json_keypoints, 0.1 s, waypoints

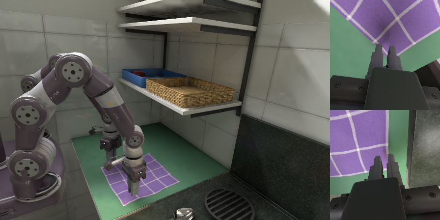R 350 -283 884, 0 -1 -100, 8 -100 1, 12. L 343 -52 883, -1 1 -100, -79 -61 0, 12. Base. Camera 100 -836 1415, 53 79 -33, 84 -54 6
{"right": {"points": [350.2, -282.2, 1003.9, 349.0, -267.2, 883.8, 351.5, -299.2, 884.1]}, "left": {"points": [344.4, -52.7, 1003.5, 330.6, -61.4, 883.5, 356.0, -41.9, 883.4]}, "base": [0.0, 0.0, 0.000]}

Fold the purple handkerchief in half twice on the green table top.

{"right": {"points": [369.1, -283.6, 1011.8, 361.9, -267.4, 891.7, 376.6, -301.4, 892.0]}, "left": {"points": [364.1, -52.2, 1011.6, 347.0, -60.2, 891.7, 379.1, -41.8, 891.6]}, "base": [0.3, 0.2, 0.000]}
